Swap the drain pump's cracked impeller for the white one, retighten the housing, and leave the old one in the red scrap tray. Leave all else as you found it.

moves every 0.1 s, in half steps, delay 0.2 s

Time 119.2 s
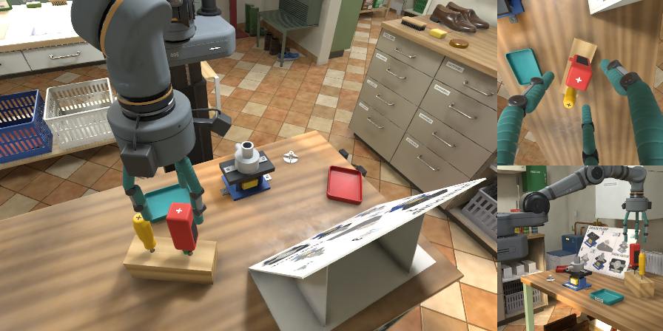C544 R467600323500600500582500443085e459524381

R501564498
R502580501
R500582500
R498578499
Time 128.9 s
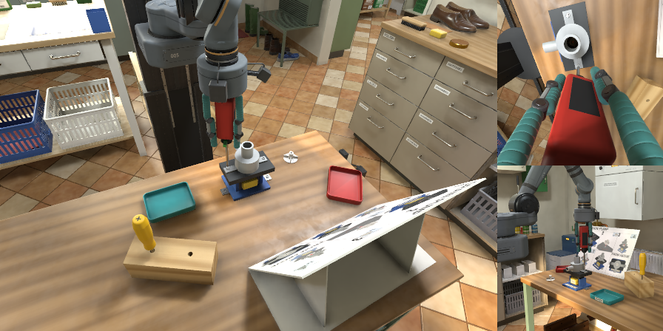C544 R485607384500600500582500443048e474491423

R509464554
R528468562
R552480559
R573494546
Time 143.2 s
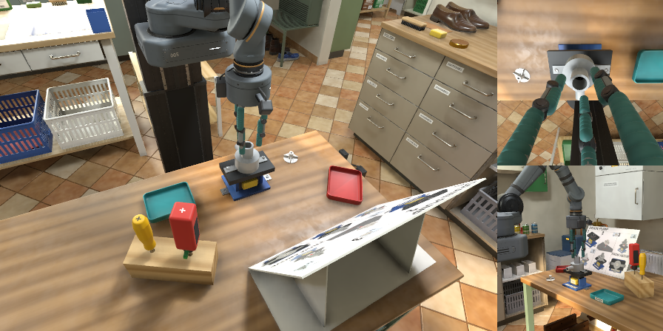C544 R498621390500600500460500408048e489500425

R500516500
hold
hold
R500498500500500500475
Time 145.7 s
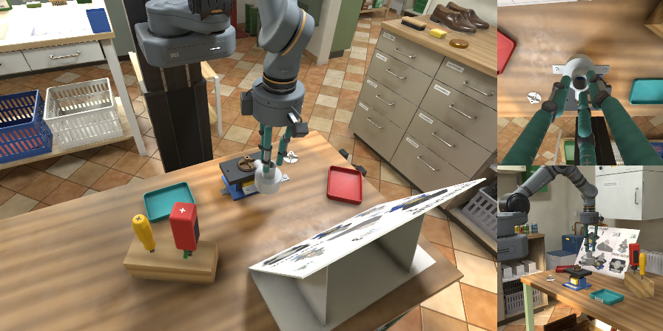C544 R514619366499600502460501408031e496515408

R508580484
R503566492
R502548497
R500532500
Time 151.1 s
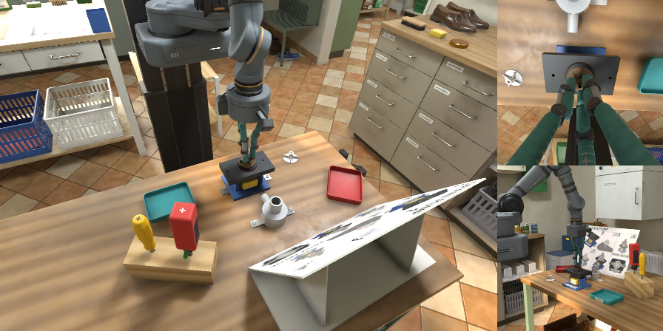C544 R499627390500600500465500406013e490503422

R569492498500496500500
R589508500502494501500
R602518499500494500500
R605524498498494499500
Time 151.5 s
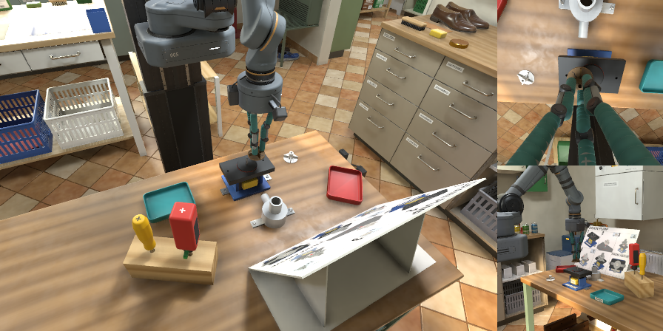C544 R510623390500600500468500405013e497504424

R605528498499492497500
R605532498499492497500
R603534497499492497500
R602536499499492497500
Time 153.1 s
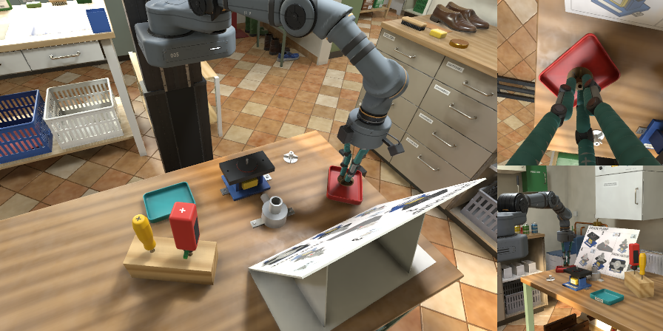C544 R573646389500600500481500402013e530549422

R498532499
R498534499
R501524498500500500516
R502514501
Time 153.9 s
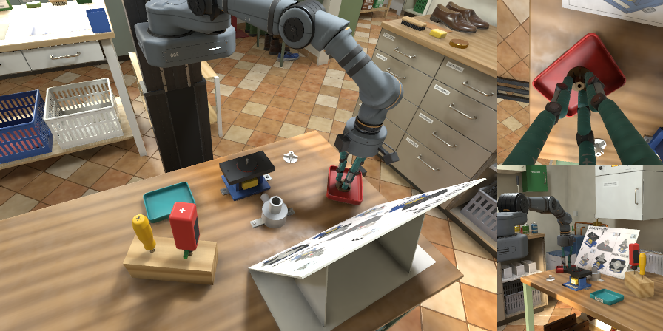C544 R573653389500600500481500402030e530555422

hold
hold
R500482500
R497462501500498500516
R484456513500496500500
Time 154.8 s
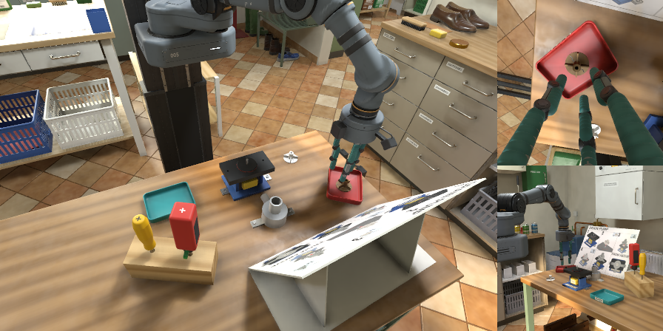C544 R566643395501600500487500401046e528535426

R416498569501478503500
R417506570502478504500
R422512563502480504500
R436516553501486503500
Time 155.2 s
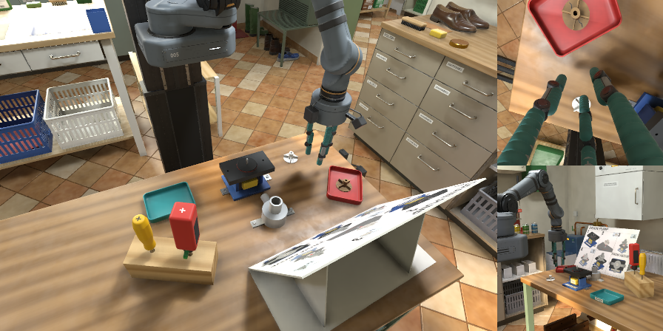C544 R549642409502600500503500400046e523521434

R449518543501490503500
R463518530
R474516521502498504500
R486510510
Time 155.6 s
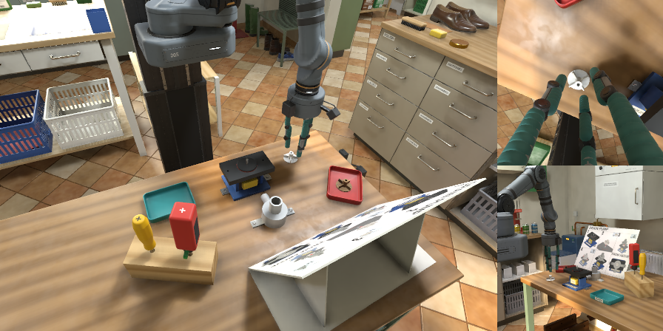C544 R537646419501600499512499401046e520518436

hold
hold
hold
R503512502500500500484
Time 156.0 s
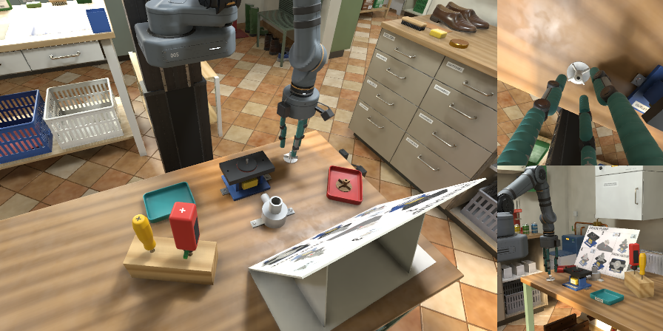C544 R535647420500600500512500401046e521518436

R505522503
R505524503
R503522499
R500518500
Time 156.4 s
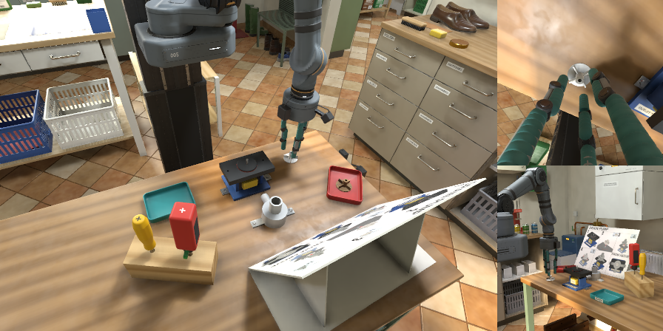C544 R536651421500600500512500401033e522522435

R500514500
hold
hold
R500500500500500500477
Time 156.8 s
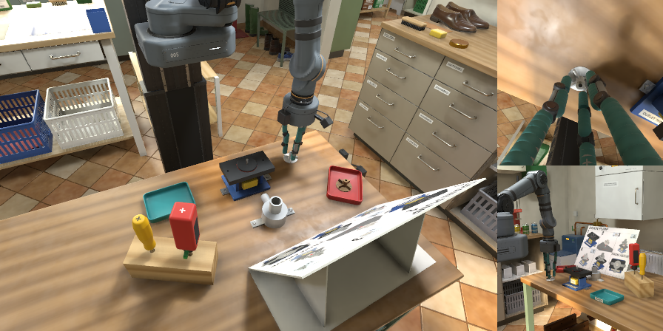C544 R536654421500600500512500401030e523524434

hold
hold
hold
hold
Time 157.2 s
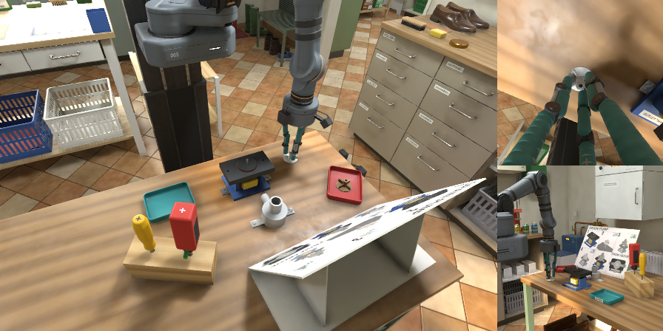C544 R536654421500600500512500401018e523524434

hold
hold
hold
R498482499
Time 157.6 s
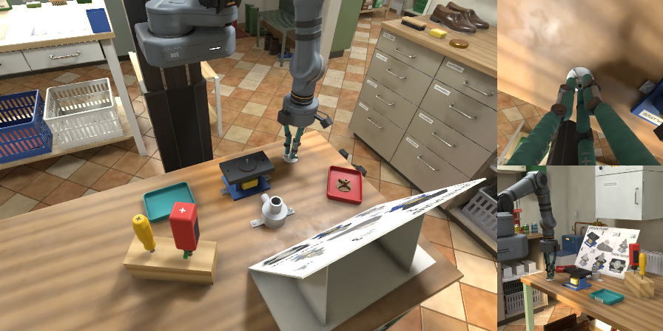C544 R536654421500600500512500401014e523524434

R497462498500502500500
R487442491500508500500
R475430481500514500500
R460426466502520501500
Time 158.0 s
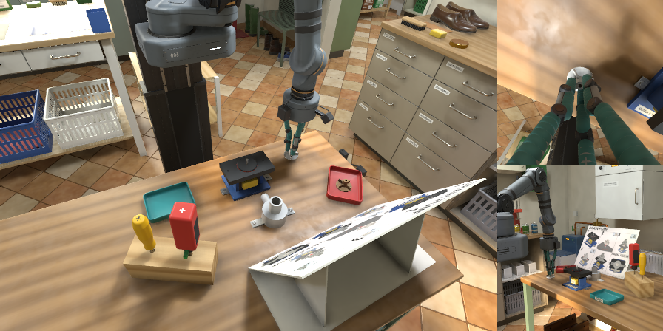C544 R535646420500600500510500400013e520518436

R447430457502524501500
R438440449502526501500
R433448446502528501500
R428456442502528501500
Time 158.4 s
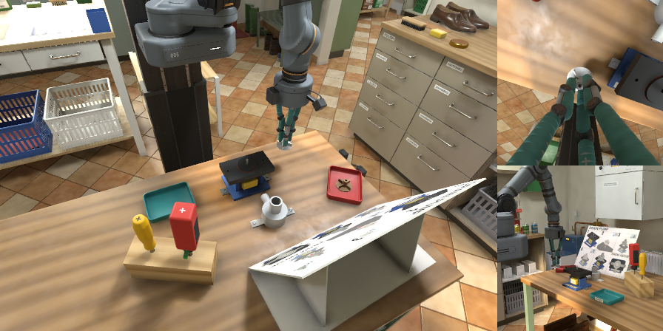C544 R524631411501600500493500400013e508505435

R426464441500526500500
R429472441499524502500
R434482444501520503500
R445496453502514501500
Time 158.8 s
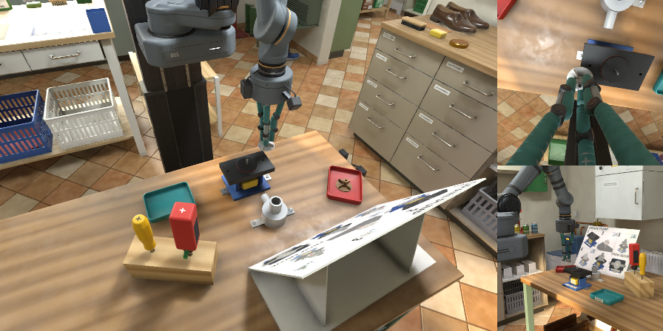C544 R508622398501600500473500404013e495500429

R457508464500508500500
R475516481
R490520493
R498514499
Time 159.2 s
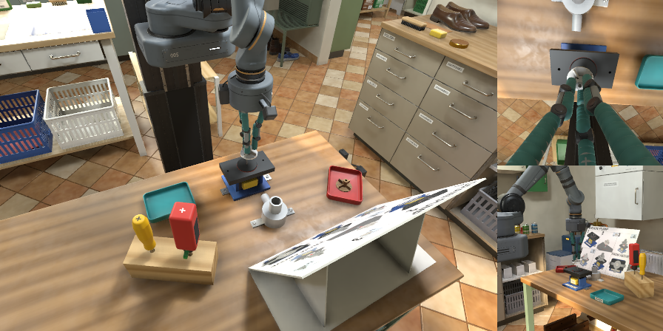C544 R499623391501600501466501406013e489501422

hold
hold
hold
R502504501
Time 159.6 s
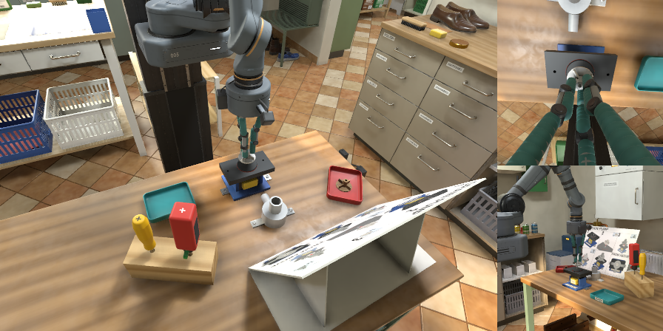C544 R498625390500600500466500406013e489502421

R503506499
R501510498
R500512500
R500516500
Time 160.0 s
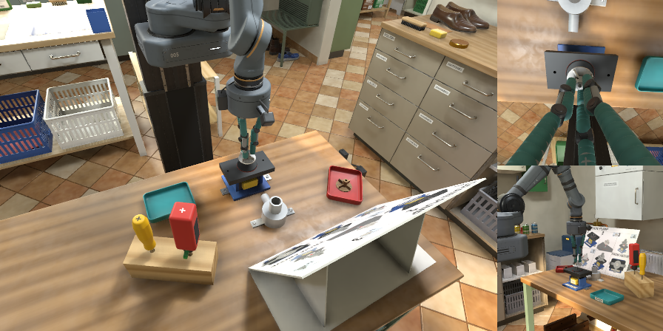C544 R499626390500600500466500406013e490503421

R500518500
R500518500
R500516500
R500512500
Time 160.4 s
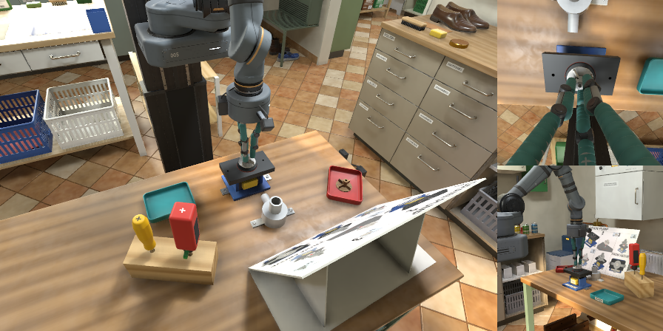C544 R499630390500600501466501406013e490506419

R500510500
hold
hold
R500504500
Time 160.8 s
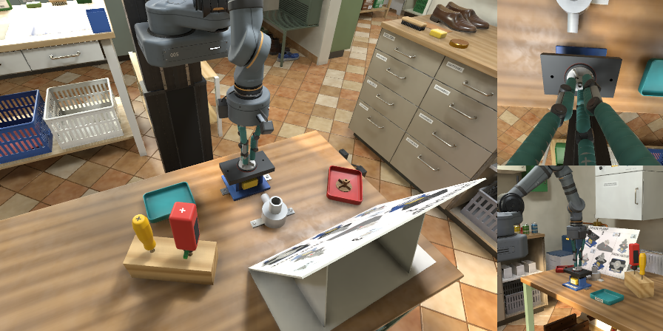C544 R499631390500600500466500406013e490506418

R500500500500502500518
hold
hold
hold
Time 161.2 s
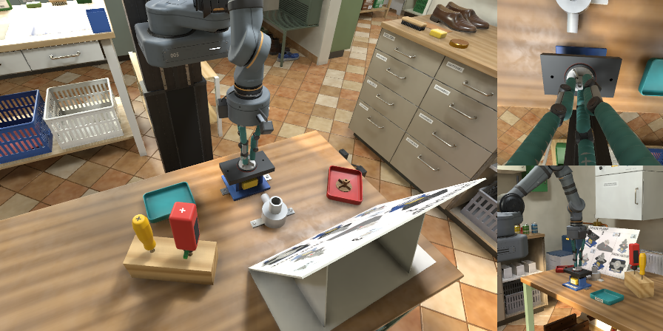C544 R499631390500600500465500406020e490506418

hold
hold
R500496500
R500480500
R502464497500500500525
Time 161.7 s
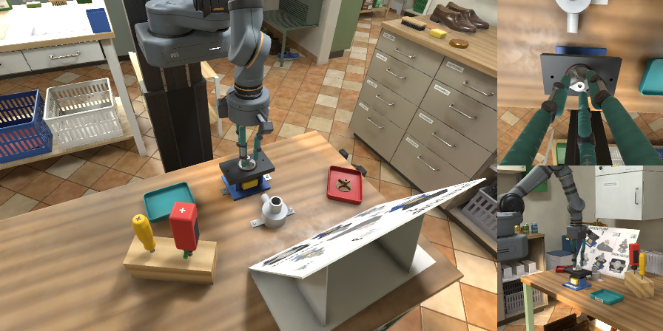C544 R499631390500600500465500406032e490506418

R513462480
R526470457500502500500
R543488432
R551508416502504501500
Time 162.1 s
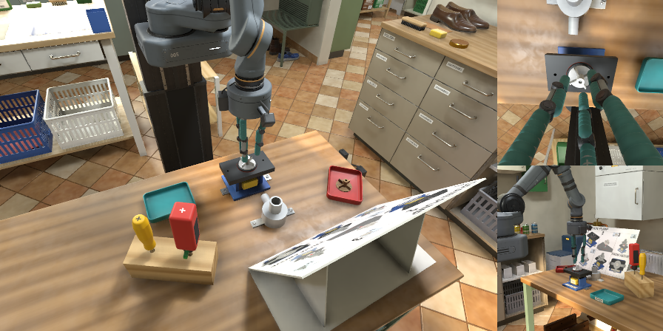C544 R501624387500600500465500406042e490503420

R554524416500506500500
R550536422498506499500
R540540437
R529540452
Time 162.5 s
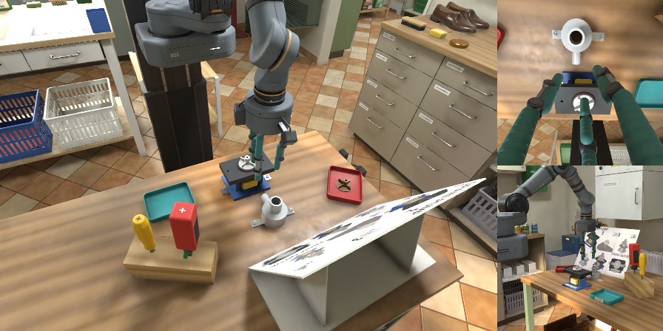C544 R511626370499600501462501408057e496515408

R518534469498502496500
R512526482
R506514492
R502504497
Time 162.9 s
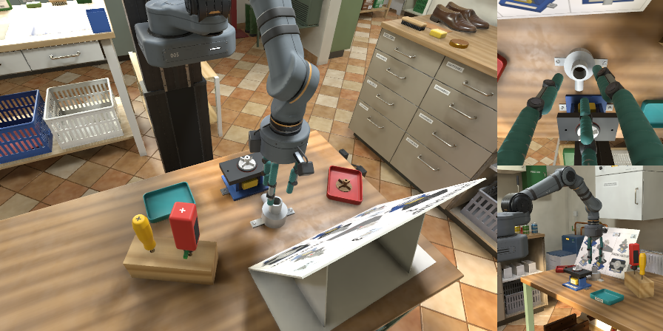C544 R517634361500600501460501408057e498525402

hold
hold
R500514500500500500491
R499530502
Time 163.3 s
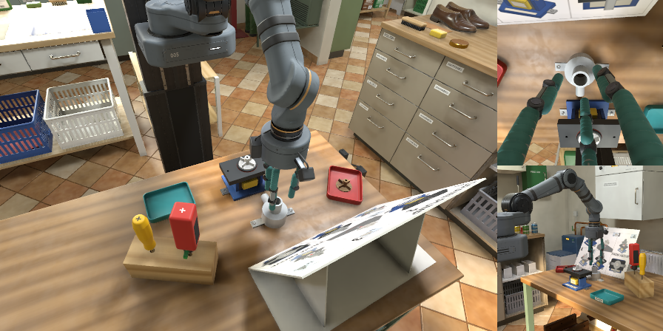C544 R517635360501600500460500408057e498525402

R498540499
R499540497
R500534500
R500524500
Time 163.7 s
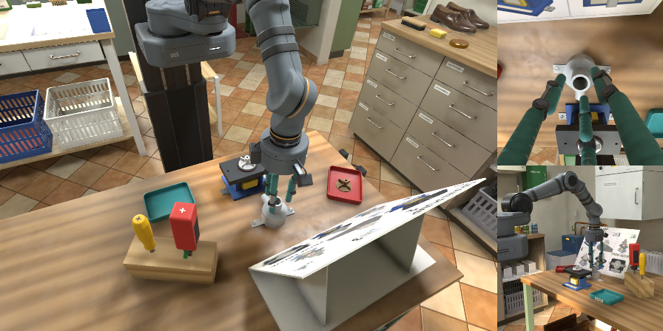C544 R517642360500600501460501408048e499530400

hold
R500502500
hold
R499500502500500500474
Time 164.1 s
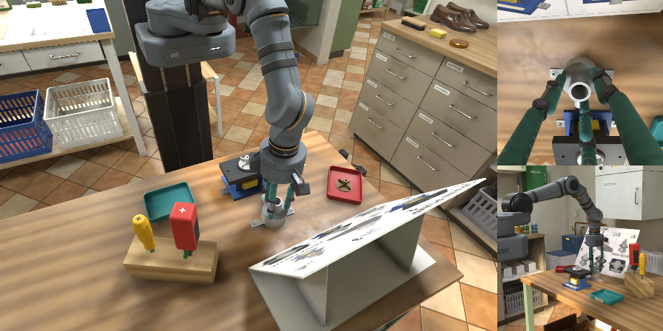C544 R517646360500600500460501408048e499533399

hold
hold
hold
hold
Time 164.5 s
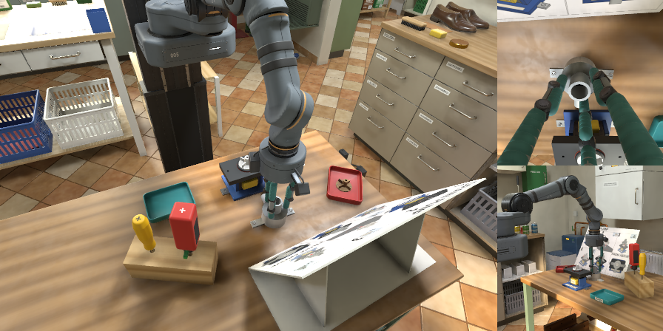C544 R517646360501600500460501408036e499532399

hold
hold
hold
hold
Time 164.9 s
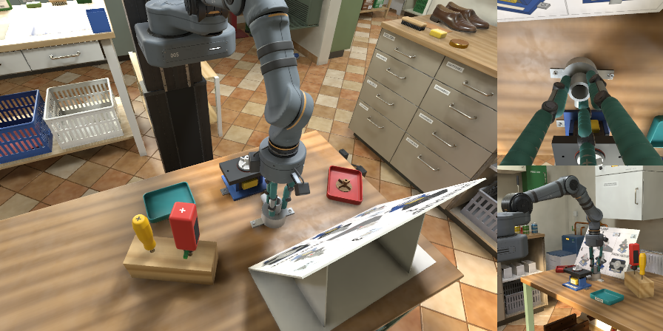C544 R517646360501600500460501408031e499532399

hold
hold
hold
hold
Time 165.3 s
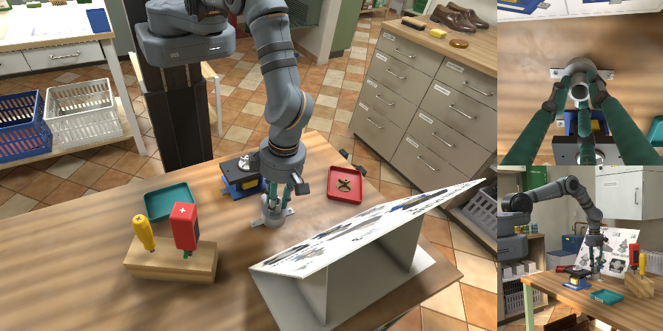C544 R517646360501600500460501408031e499532399

hold
R500490500
R500476500
R500458500
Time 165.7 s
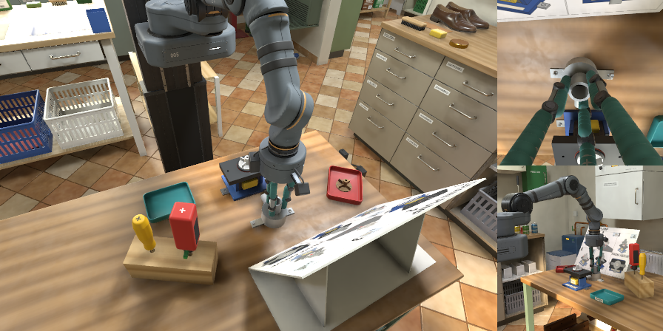C544 R517646360501600500460501408031e499532400

R499442502
R497424508
R493412514502498501500
R484408523
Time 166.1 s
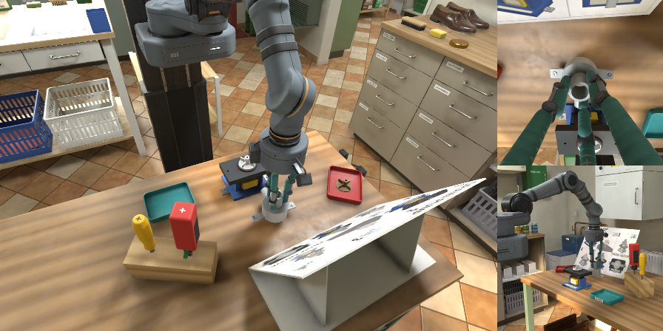C544 R517635360501600500460500408031e498523403

R478410533502498501500
R469420549
R462436561502498501500
R454458573
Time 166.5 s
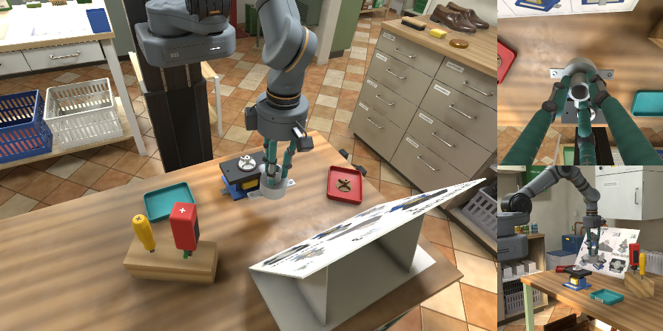C544 R513616366501600499461500408031e493507413

R450482578503498502500
R454504573
R460522563
R474534543
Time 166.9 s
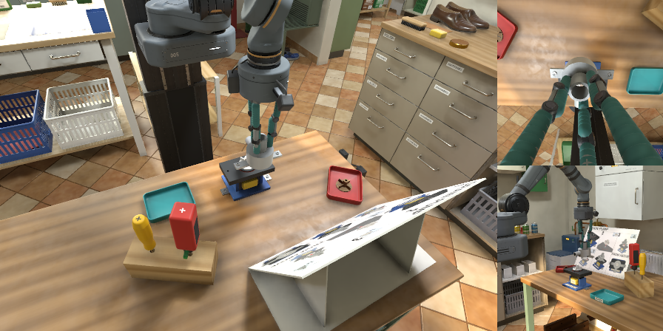C544 R503608382501600499463500407031e487496426

R484538523
R494538508
R499536502
R500530500
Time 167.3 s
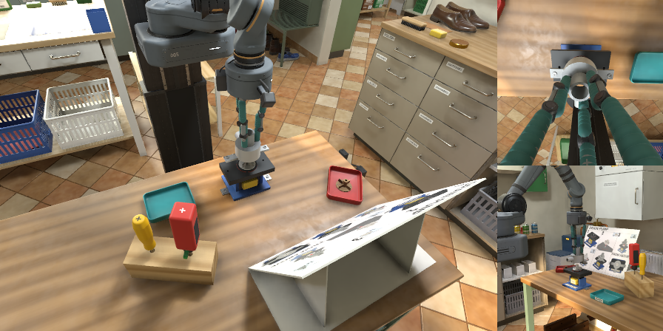C544 R498616390500600501463501407031e487497425

R500524500
R499514502
hold
hold
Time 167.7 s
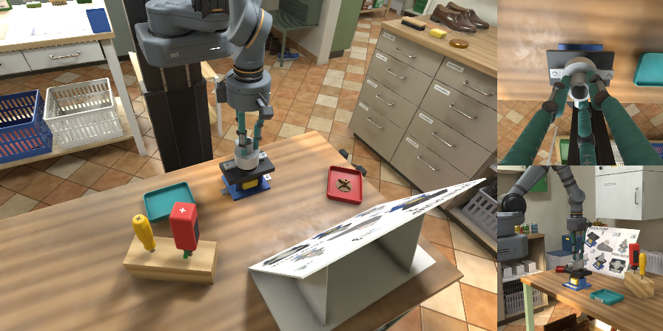C544 R498622390500600501463501407031e488500422

hold
R503502499
R503504499
R501506498
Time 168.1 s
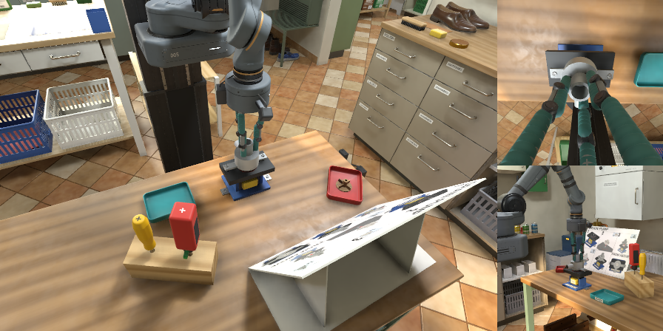C544 R498622390500600501463501407031e488500422

R500506500
R500508500
R500508500
R500508500
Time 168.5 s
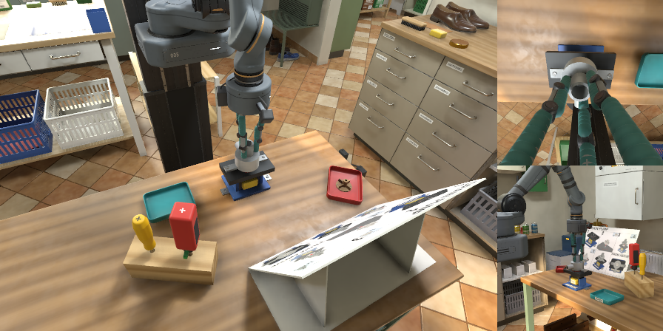C544 R499624390500600501463501407031e489501421

R500508500
hold
R500504500499498502500
hold
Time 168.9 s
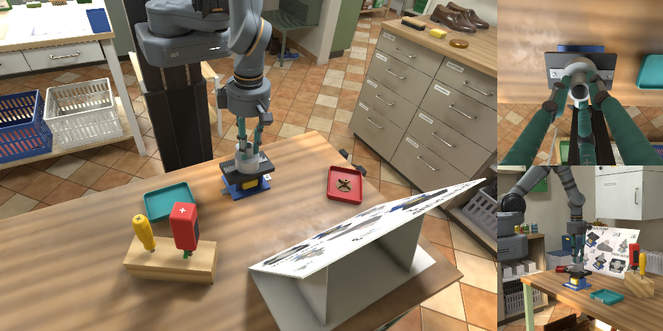C544 R499625390500600501463501407031e489502421

hold
R500502500500500500500
R500500500500500500519
hold
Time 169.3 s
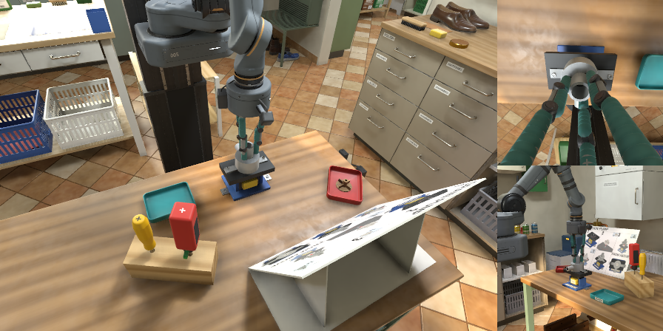C544 R499625390500600500463500407031e489502421

hold
hold
hold
hold
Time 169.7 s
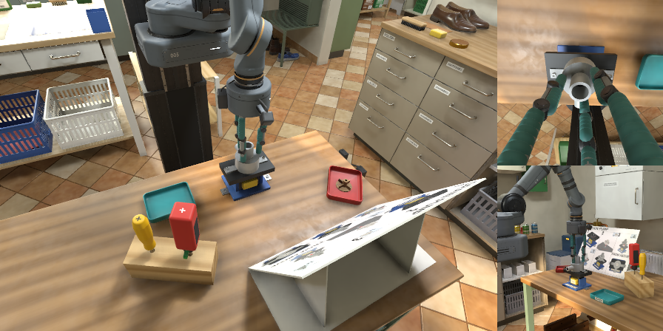C544 R499625390500600500463500407050e489502421

R500496500
R500482500
R498464499500498500538
R497448493498498499500
R494440484493496496500
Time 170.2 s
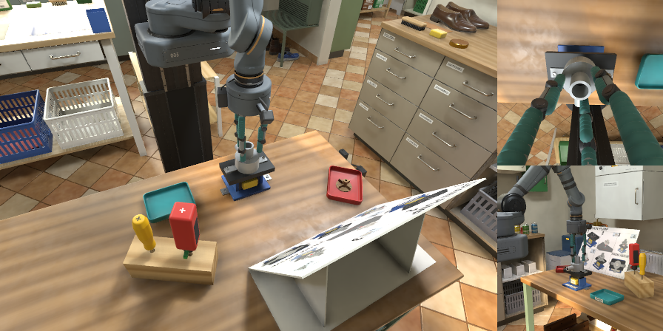C544 R499622390500600500464500407050e488499423

R485442458482492491500
R472450433471492486500
R465456416463490483500
R461460407461488486500
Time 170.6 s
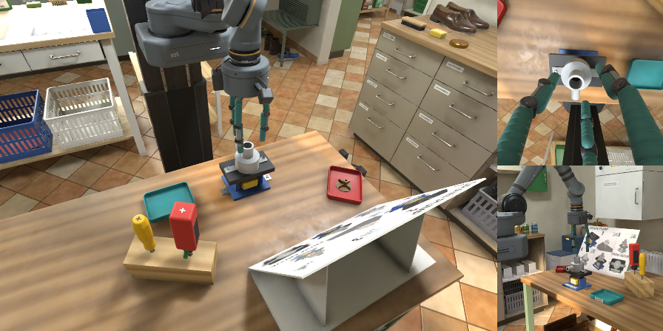C544 R496610384505599490468492406077e481492430

R458464405463488494500
R458468405471490500500
R460472406487490506500
R460478406501488510500
